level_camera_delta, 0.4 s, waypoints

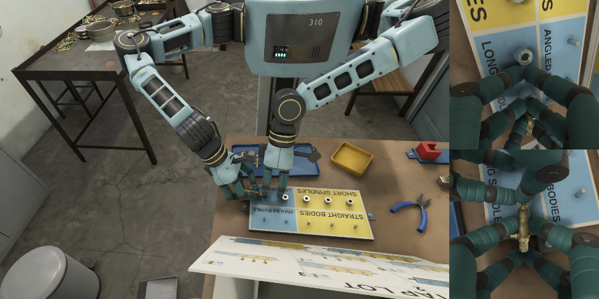R 28 542 340, 51 84 -19, -26 -6 -96, 4, tips 19 -11 130, 19 10 130, -19 5 130, -19 -5 129. L 91 529 335, -11 92 -38, -22 -40 -89, 0, tips 19 6 131, 19 -7 130, -19 -3 130, -19 10 129. Base. Camera 567, -4 74 67, 100 6 0

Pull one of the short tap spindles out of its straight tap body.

R500500498500499500496t500521489i501465474m500470477r500530477 L499496499501500497500t500499499i500503498m500502500r500493500 B500500500
